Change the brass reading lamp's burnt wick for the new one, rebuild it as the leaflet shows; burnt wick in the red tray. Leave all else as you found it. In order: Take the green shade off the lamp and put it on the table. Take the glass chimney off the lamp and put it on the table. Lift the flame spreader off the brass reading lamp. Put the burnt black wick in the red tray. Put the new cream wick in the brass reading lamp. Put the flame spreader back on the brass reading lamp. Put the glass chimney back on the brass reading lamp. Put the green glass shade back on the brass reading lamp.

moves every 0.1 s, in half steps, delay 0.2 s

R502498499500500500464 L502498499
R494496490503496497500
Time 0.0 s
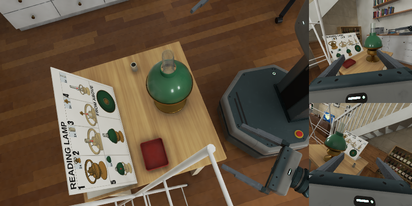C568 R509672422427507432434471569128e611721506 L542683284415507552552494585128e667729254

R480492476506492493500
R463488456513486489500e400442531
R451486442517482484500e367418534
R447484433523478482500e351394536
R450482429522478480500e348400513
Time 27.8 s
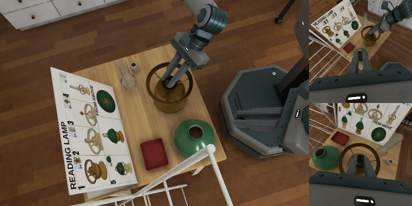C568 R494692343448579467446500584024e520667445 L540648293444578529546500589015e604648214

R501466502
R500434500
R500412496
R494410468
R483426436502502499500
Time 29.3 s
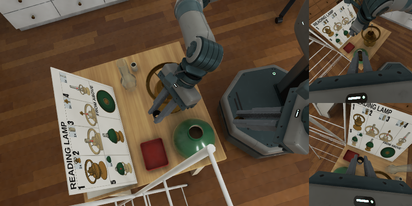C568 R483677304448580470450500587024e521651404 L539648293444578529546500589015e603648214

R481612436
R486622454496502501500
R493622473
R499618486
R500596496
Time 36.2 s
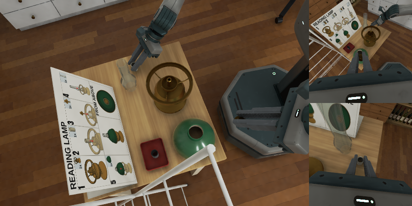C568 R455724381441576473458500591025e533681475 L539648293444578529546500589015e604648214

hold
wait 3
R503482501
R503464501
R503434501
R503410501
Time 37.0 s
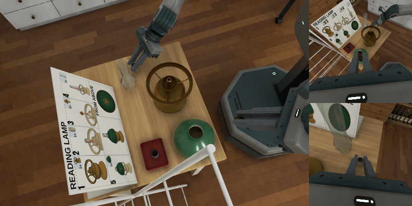C568 R455724381441576473458500591024e533681475 L539648293444578529546500589015e604648214

R504388500
R509374494e476434494
R518368486499498498500e473428487
R527370476e473428481
R541378462500496500500
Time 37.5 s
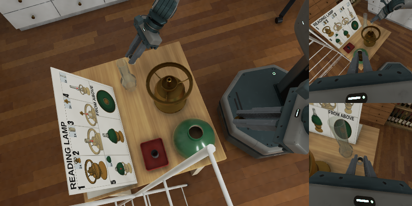C568 R456706381441576473458500591024e530672475 L539648294444578529546500589015e604648214

R553388449500494500500
R567406437500492500500
R580422425500492500500
R590444417500492500500
R594462411500492500500
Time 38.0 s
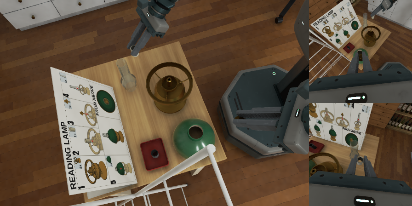C568 R464682373442576471455500589024e524659470 L539648293444578529546500589015e604648214

R597476408500490500500
R599488407499490498500
R596498410499490498500
R587506420500492500500
R562520445500494500500
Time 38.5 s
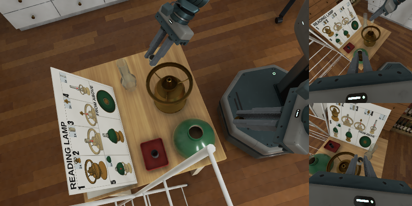C568 R482674355444576467450500586024e520654455 L539648293444578529546500589015e603648214

R534530471
R513528490
hold
hold
hold
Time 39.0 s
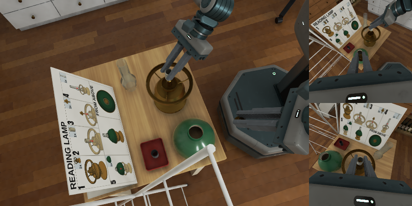C568 R494678343445576465446500584024e518657445 L539648293444578529546500589015e603648214

hold
R501498504
hold
hold
R500498504
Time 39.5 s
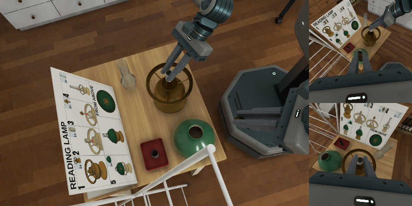C568 R494679343445576465446500584024e518657445 L539648293444578529546500589015e603648214

hold
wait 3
R503500501
R503504501
R503510501
R503512503
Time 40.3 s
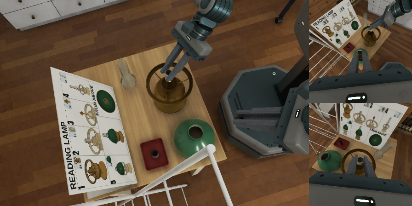C568 R494679344445576465446500584024e518657446 L539648293444578529546500589015e603648214

R503512503
R501512504
R501512502
R501512502
R503512501e501502502
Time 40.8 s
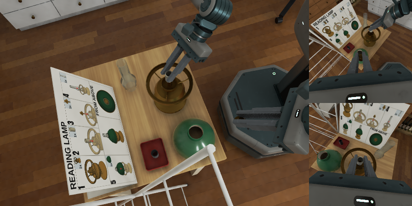C568 R494682344445576465446500584024e519659446 L539648293444578529546500589015e603648214

R503512501
R503512501
R501512502
R501514504
R501512504
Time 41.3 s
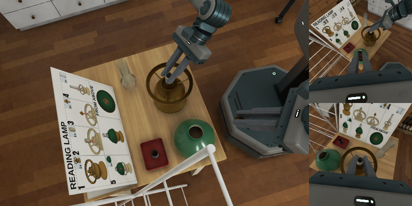C568 R494684343445576465446500584024e519660446 L539648293444578529546500589015e603648214

R501512504
R501512502
R501512502
R503512501
R503512501
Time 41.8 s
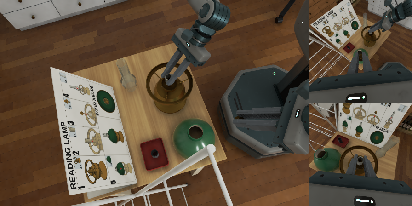C568 R494687344445576465446500584024e519662447 L539648293444578529546500589015e603648214

R503512501
R501512502
R501512502
R501510502
hold
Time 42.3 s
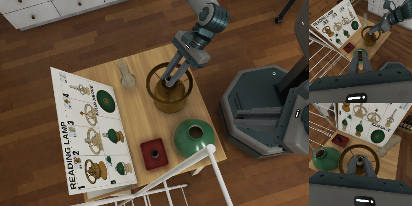C568 R494690343445576465446500584024e519664447 L539648293444578529546500589015e603648214

hold
hold
R501500504500500500527
hold
hold
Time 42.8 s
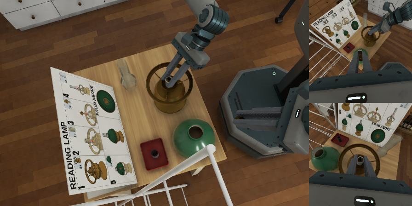C568 R494692343445576465446500584024e520665447 L540648293444578529546500589015e603648214

hold
R505486502 L494500513
R509468507 L481506529
R518452523500492500500 L459516553
R526446548500482500500 L438526576
